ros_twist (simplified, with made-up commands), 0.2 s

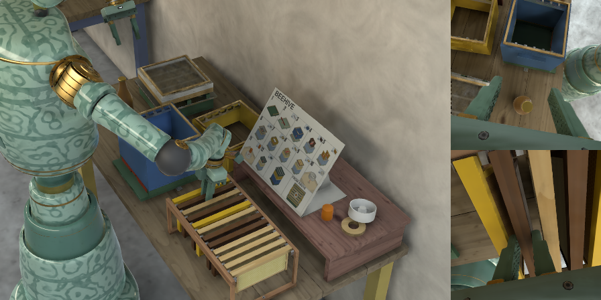R 363 -353 156, -17 0 -99, 1 -100 0, 17. L 400 250 385, 0 -58 -82, -100 0 0, 62. Base. Camera -416 -1767 1664, 40 66 -64, 86 -51 0

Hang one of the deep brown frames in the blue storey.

right_twist: {linear: {x: 0.003, y: -0.002, z: 0.096}, angular: {x: 0.00, y: 0.00, z: 0.00}}
right_gripper: {position: 0.000}
left_twist: {linear: {x: 0.000, y: 0.000, z: 0.000}, angular: {x: 0.00, y: 0.00, z: 0.00}}
left_gripper: {position: 0.062}
cmd_vel: {linear: {x: 0.000, y: 0.000}, angular: {z: 0.00}}
